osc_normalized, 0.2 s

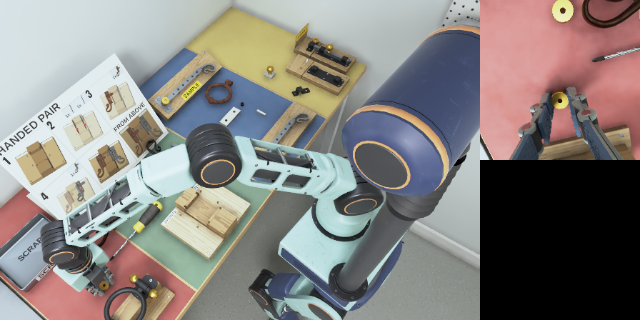R 380 519 25, -1 -1 -100, 12 -99 1, 22. Base. Camera -82 506 1045, 37 -41 -83, -74 -67 -1

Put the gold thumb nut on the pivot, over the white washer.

[-0.001, -0.010, 0.107, 0.000, 0.000, 0.000, 1.00, 0.000, 0.000, 0.000]
